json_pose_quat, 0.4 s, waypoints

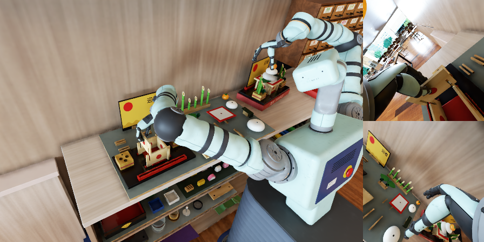R 430 -88 1209, 0 0 -100, 100 0 0, 81, tips 13 -10 103, 18 89 104, 3 90 105. L 500 448 957, 0 7 -100, 14 -99 -7, 2, tips 12 -32 105, 20 -45 106, 5 -47 105. Base. Camera -137 696 1584, 65 -44 -62, -53 -85 5
{"right": {"position": [0.430, -0.088, 1.209], "rotation": [0.000, 0.706, 0.708, -0.001], "gripper": 0.081, "thumb": [0.013, -0.010, 0.103], "index": [0.018, 0.089, 0.104], "middle": [0.003, 0.090, 0.105]}, "left": {"position": [0.500, 0.448, 0.957], "rotation": [0.033, -0.997, -0.068, -0.004], "gripper": 0.002, "thumb": [0.012, -0.032, 0.105], "index": [0.020, -0.045, 0.106], "middle": [0.005, -0.047, 0.105]}, "base": [0.000, 0.000, 0.000]}

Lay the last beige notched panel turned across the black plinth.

{"right": {"position": [0.431, -0.088, 1.209]}, "left": {"position": [0.500, 0.448, 0.951], "gripper": 0.000, "thumb": [0.015, -0.043, 0.102], "index": [0.019, -0.039, 0.104], "middle": [0.005, -0.042, 0.103]}}
